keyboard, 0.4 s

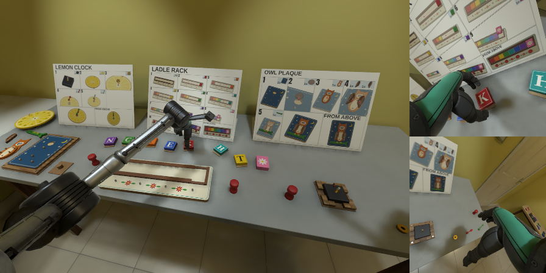R 474 224 183, 0 100 -1, 84 1 54, 96, tips 15 -12 123, 21 106 124, 4 106 125, -13 107 122, -28 104 102. L -85 461 537, -2 100 -2, 5 -1 -100, 62, tips 15 -8 124, 24 -85 125, 6 -85 125, -10 -41 66, -21 -39 59. Base. Head 11 32. Camera 494, -2 63 77, 100 3 0

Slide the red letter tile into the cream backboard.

L> d1 f10 x26 thumb 0 -9 0 index 0 10 0 middle 0 10 0
